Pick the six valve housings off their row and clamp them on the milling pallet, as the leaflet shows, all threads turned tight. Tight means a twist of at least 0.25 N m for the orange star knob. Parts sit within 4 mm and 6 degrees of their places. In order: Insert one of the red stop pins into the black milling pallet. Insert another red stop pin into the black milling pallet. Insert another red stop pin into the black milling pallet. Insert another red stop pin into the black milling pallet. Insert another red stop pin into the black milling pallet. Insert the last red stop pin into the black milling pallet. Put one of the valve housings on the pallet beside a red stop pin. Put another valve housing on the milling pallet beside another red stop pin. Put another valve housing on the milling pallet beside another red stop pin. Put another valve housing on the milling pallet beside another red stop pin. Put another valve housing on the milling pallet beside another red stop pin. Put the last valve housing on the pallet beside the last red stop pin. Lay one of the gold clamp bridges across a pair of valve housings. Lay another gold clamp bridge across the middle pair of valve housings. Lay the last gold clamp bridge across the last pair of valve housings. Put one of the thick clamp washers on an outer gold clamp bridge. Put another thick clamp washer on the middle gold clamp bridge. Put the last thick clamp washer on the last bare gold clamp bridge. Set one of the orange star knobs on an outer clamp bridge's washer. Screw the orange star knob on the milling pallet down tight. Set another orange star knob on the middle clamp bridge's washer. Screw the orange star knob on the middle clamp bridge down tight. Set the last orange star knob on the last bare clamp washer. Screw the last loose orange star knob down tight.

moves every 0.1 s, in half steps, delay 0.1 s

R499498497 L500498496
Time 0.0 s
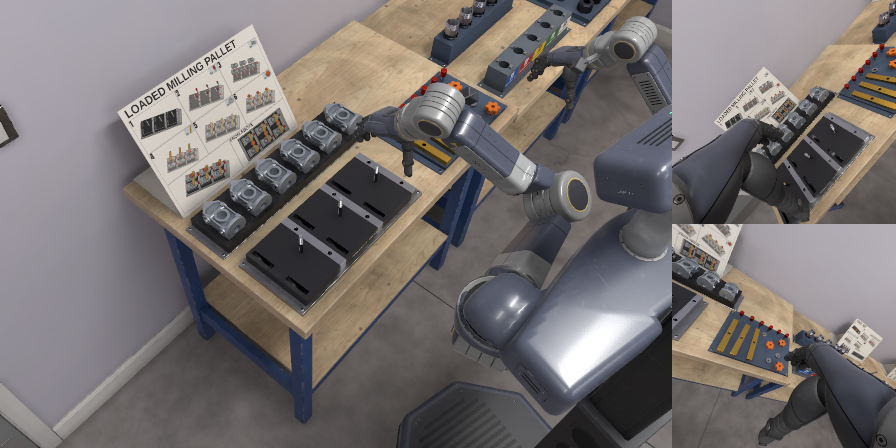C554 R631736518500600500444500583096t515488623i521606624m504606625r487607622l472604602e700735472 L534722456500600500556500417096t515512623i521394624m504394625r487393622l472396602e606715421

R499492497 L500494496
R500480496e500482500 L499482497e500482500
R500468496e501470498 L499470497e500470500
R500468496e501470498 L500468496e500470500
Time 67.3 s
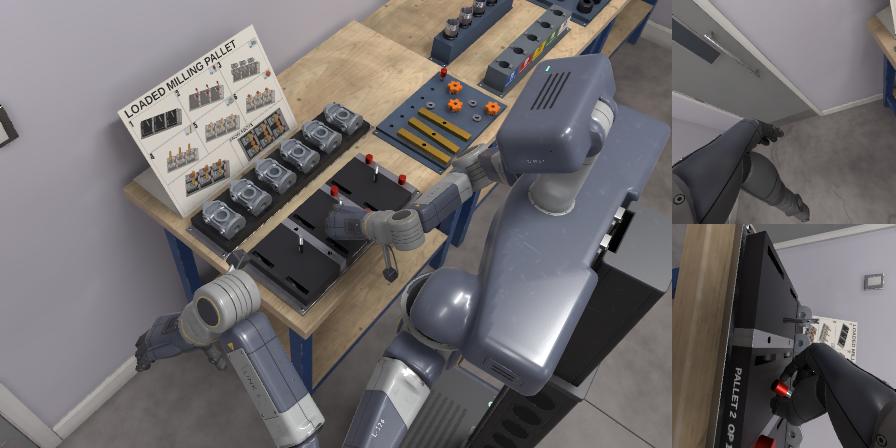C554 R513793463495571570400500493013t515526624i515565625m507543574r490540566l479539560e591769487 L447736354507599487596490476096t515512623i521394624m504394625r487393622l472396602e504718293

Rt500504500i501494500
Rt500504500i501494500
Rt500502500i501496499
Rt500509497i501491496m500500498r500501498l500500498
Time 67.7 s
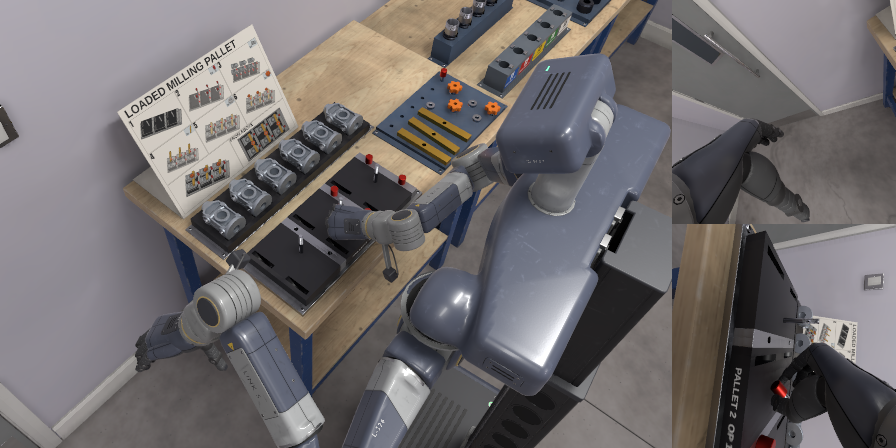C554 R513793463495571570400500493008t515529625i516561626m506543574r490540566l479539560e591769487 L447736354507599487596490476096t515512623i521394624m504394625r487393622l472396602e504718293

R503500499t501515495i502485494m500500497r500500497l501500497
R502496494497500501500t502518494i503485494m500500497r500500497
R502492490494500499500i503485495m500500497r500500497l501501497
R504492486492500499500m500500497r500500497
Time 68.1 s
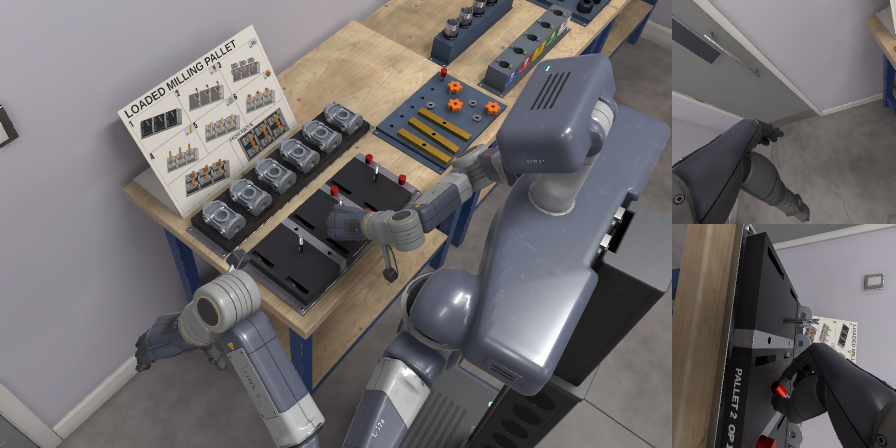C554 R513793462495571570400500493006t515530624i516559625m507543572r490540563l479539557e591769487 L447736354507599487596490476096t515512623i521394624m504394625r487393622l472396602e504718293

R506492487491498500500i502484494m500500497r500500497l500500498
R505494493489494500500m500500497r500500497l500500498
R504496500486490498500
R503498503483486499500m500500497r500501497l500501498
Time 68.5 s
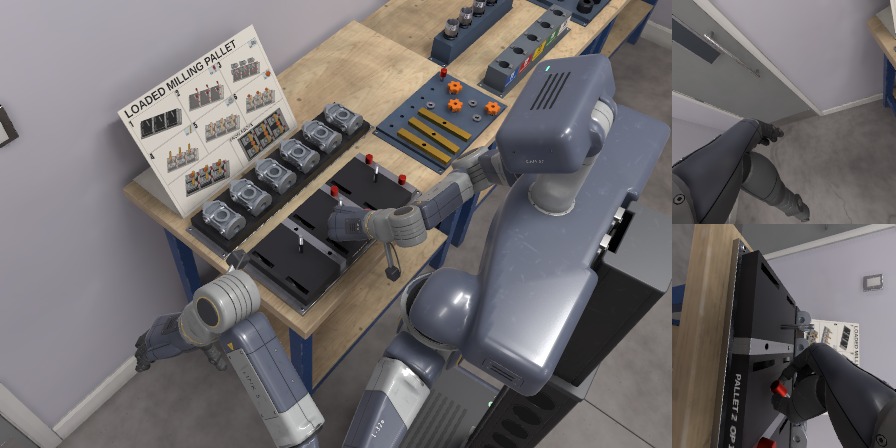C554 R513792459494576565400500491006t515531624i517559625m507544568r490540560l479539554e592770487 L447736354507599487596490476096t515512623i521394624m504394625r487393622l472396602e504718293

R504498502483486499500
R504498502484486497500m500500497l500501498
R502498501484486497500
R501498503485486495500m500501498r499501499l500501499
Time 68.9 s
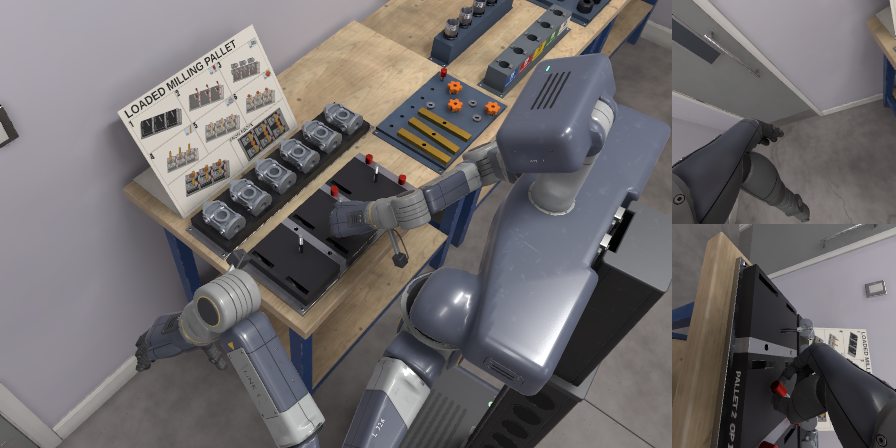C554 R513792459489584554402500480006t515531624i517559625m507544565r490541557l479541552e598768490 L447736354507599487596490476096t515512623i521394624m504394625r487393622l472396602e504718293

R503498503485486495500e521480522
R503498503484486497500
R504500502485486495500t503516495r500502500
R504500502485486494500
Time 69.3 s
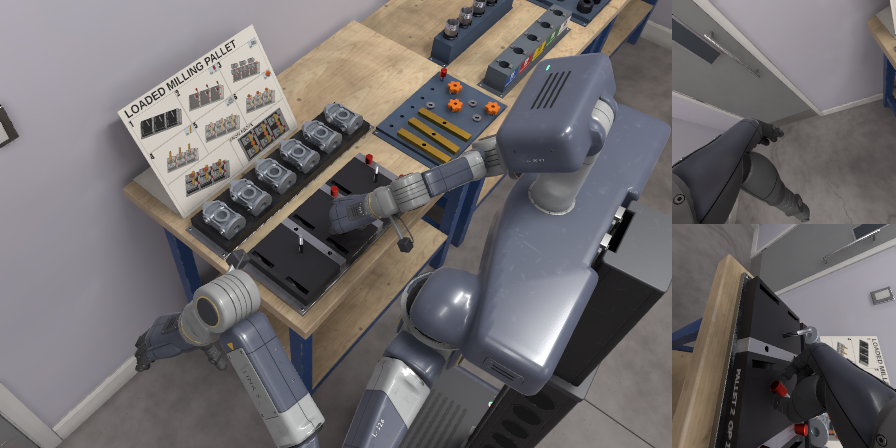C554 R513792459487590542405500470006t515531624i517559625m507545563r490542556l478542551e603765494 L447736354507599487596490476096t515512623i521394624m504394625r487393622l472396602e504718293

R502498501485486494500
R501498503483486495500
R501500503483486493500
R502498501487488494500
